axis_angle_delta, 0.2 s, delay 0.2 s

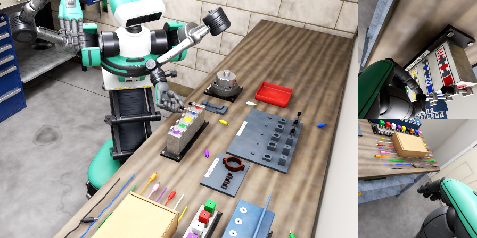R 430 -253 1239, 0 0 -100, 100 0 0, 96, tips 15 -12 123, 21 106 124, 4 106 125, -13 107 122, -28 104 102. L 534 109 980, 90 42 11, -21 22 95, 1, tips 15 -36 124, 16 -59 125, 6 -45 63, -10 -43 56, -22 -42 51. Base. Camera 1647 -268 1744, -78 26 -57, 27 96 7

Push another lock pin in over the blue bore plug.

right position: 0.0 0.0 0.0; thumb: 0.0 0.0 0.0
left position: 1.1 1.3 0.0; rotation: 0.56 -0.41 -0.72 0.1; gripper: 0.0; thumb: 0.1 -1.1 -0.3; index: 0.2 1.1 -0.4; ring: 0.0 0.0 0.0; little: 0.0 0.0 0.0
base: 0.0 0.0 0.0
